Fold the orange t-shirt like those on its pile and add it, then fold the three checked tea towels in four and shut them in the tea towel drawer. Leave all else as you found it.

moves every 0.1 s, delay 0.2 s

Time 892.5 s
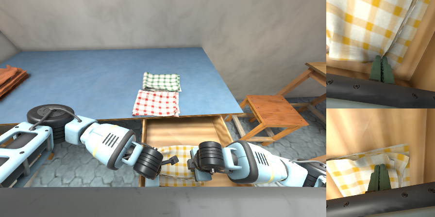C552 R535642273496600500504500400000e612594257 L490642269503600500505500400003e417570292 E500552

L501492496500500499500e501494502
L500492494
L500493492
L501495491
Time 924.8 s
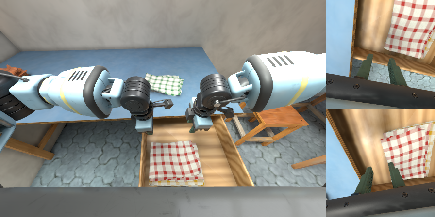C552 R530603307493600507504507400036e604522287 L486603305507599508504507400036e406544295 E500552

hold
R500500500
hold
R499498505501500500500 L499499505
R497495512502500500500 L496496514501501500500
R494492521504501501500 L492493525502501501500
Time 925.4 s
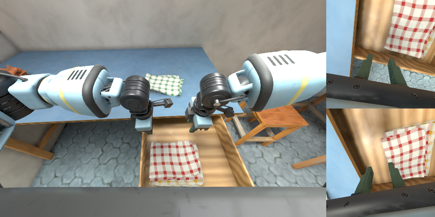C552 R530603308493600507504507400036e604521287 L485603306507599507504507400036e405544295 E500552

R492490529505502501500e490495504 L489491535503501501500
R491490534505502500503e486494506 L488490540503502500503
R490491536506502500500e486495506 L488491542503502500500
R490494535506502500500 L489493542503502500500
